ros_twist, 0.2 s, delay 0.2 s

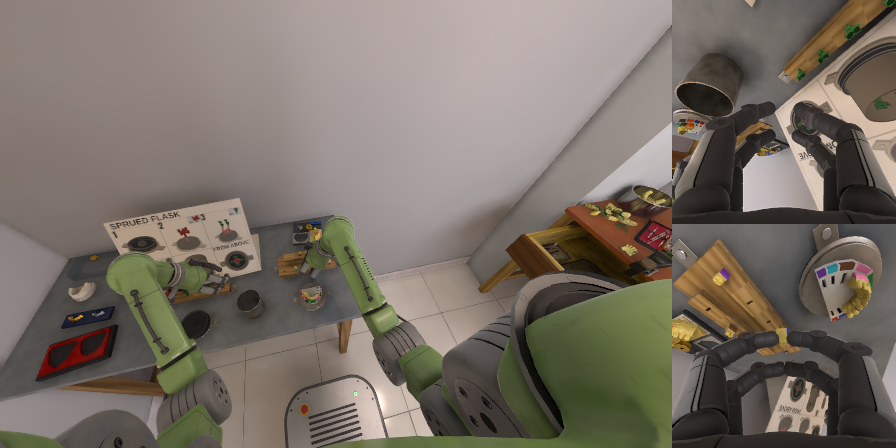R 510 -12 84, 21 38 -90, -88 48 0, 7, tips 19 -12 131, 18 11 132, -18 6 129, -18 -6 129. L 511 274 121, 32 -32 -89, 76 65 4, 19, tips 18 18 146, 18 -17 146, -18 -18 146, -18 18 146. Base. Camera 108 -17 783, 62 -15 -77, -23 -97 0

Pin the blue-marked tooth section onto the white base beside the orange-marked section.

right_twist: {linear: {x: -0.054, y: 0.030, z: 0.000}, angular: {x: 0.01, y: 0.00, z: -0.69}}
right_gripper: {position: 0.000}
right_thumb: {thumb_x: 0.000, thumb_y: 0.000, thumb_z: 0.000}
right_index: {index_x: 0.000, index_y: 0.000, index_z: 0.000}
right_middle: {middle_x: 0.000, middle_y: 0.000, middle_z: 0.000}
right_ring: {ring_x: 0.000, ring_y: 0.000, ring_z: 0.000}
left_twist: {linear: {x: 0.000, y: 0.000, z: 0.000}, angular: {x: 0.00, y: 0.00, z: 0.00}}
left_gripper: {position: 0.020}
left_thumb: {thumb_x: 0.000, thumb_y: 0.000, thumb_z: 0.000}
left_index: {index_x: 0.000, index_y: 0.000, index_z: 0.000}
left_middle: {middle_x: 0.000, middle_y: 0.000, middle_z: 0.000}
left_ring: {ring_x: 0.000, ring_y: 0.000, ring_z: 0.000}
cmd_vel: {linear: {x: 0.000, y: 0.000}, angular: {z: 0.00}}
